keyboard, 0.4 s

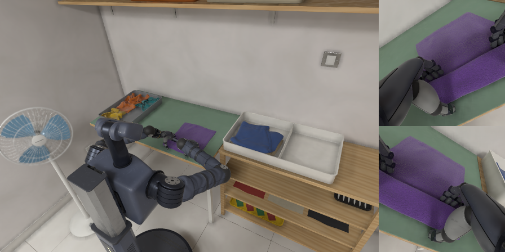R -101 1102 1184, -12 98 18, 56 -8 83, 72, tips 15 3 124, 21 90 125, 4 90 125, -12 91 122, -27 92 108. L -230 1102 1271, 21 98 -4, -55 8 -83, 71, tips 15 -4 125, 21 -90 125, 4 -91 125, -13 -91 121, -28 -92 108. Base. Camera 1880, -6 60 80, 100 9 0

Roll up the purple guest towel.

R> a1 r1 s2 x19 thumb 0 13 0 index 0 -13 -1 middle 0 -12 0 ring 0 -12 0 little 0 -15 1 L> a1 s2 x17 thumb 0 -11 0 index 0 13 0 middle 0 12 0 ring 0 13 0 little 0 11 1
